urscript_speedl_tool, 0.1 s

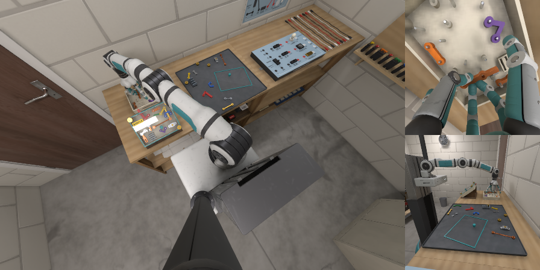R -455 772 624, 6 100 -2, -82 4 -57, 9, tips 0 -11 147, 89 -29 145, 9 12 145, -6 9 146, -89 -29 145. Base. Camera 824, 0 93 36, 100 0 0

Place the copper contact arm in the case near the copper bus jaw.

speedl(in_tool([0.002, -0.003, 0.020, 0.00, 0.00, 0.00]), a=5)
rq_move(255)
set_thumb([0.000, 0.000, 0.000])
set_index([0.000, 0.000, 0.000])
set_middle([0.002, 0.008, 0.010])
set_ring([0.000, 0.000, 0.000])
set_little([0.000, 0.000, 0.000])
set_base([0.000, 0.000, 0.00])
